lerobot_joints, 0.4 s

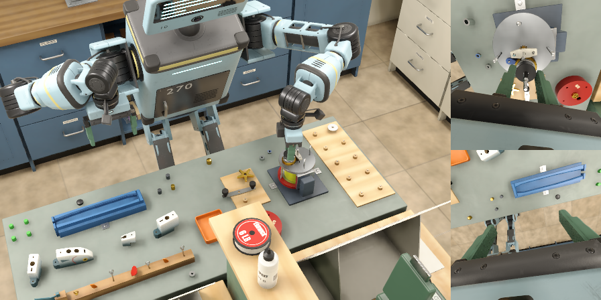R joints 145 66 -83 117 -63 114 -123, 374 -333 288, 0 -1 -100, -1 -100 1, 110. L joints 134 37 -103 101 -76 85 -48, 502 168 134, 0 -1 -100, 94 -34 0, 34. Torso joints 413. Base. Camera 1603 -481 1424, -65 26 -71, 39 92 -2
{"right_j1.pos": 145.2, "right_j2.pos": 66.5, "right_j3.pos": -83.3, "right_j4.pos": 116.5, "right_j5.pos": -63.3, "right_j6.pos": 114.4, "right_j7.pos": -123.1, "right_grip.pos": 100, "left_j1.pos": 133.8, "left_j2.pos": 36.9, "left_j3.pos": -102.8, "left_j4.pos": 101.4, "left_j5.pos": -76.1, "left_j6.pos": 85.2, "left_j7.pos": -47.6, "left_grip.pos": 31, "t1.pos": 412.5, "forward.pos": 0.0, "left.pos": 0.0, "turn_left.pos": 0.0}

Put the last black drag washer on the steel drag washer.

{"right_j1.pos": 145.3, "right_j2.pos": 66.4, "right_j3.pos": -83.3, "right_j4.pos": 116.5, "right_j5.pos": -63.2, "right_j6.pos": 114.4, "right_j7.pos": -123.1, "right_grip.pos": 100, "left_j1.pos": 132.8, "left_j2.pos": 36.9, "left_j3.pos": -103.1, "left_j4.pos": 101.8, "left_j5.pos": -77.1, "left_j6.pos": 84.2, "left_j7.pos": -47.3, "left_grip.pos": 0, "t1.pos": 412.6, "forward.pos": -0.2, "left.pos": 0.0, "turn_left.pos": 0.0}
